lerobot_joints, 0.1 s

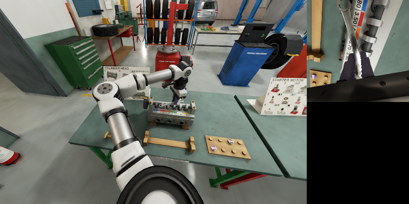R joints -44 99 85 102 83 94 5, 743 -57 1015, 3 5 -100, 89 45 5, 14. Torso joints 676. Base. Camera 251 12 1471, 71 10 -69, 14 -99 0
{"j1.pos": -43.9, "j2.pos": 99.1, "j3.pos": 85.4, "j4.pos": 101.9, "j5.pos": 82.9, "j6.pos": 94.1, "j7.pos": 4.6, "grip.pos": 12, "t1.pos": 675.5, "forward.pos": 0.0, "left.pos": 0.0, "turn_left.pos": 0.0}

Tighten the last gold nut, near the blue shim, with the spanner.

{"j1.pos": -46.9, "j2.pos": 99.5, "j3.pos": 85.7, "j4.pos": 103.5, "j5.pos": 82.7, "j6.pos": 95.1, "j7.pos": -11.6, "grip.pos": 0, "t1.pos": 676.6, "forward.pos": 0.0, "left.pos": 0.0, "turn_left.pos": 0.0}
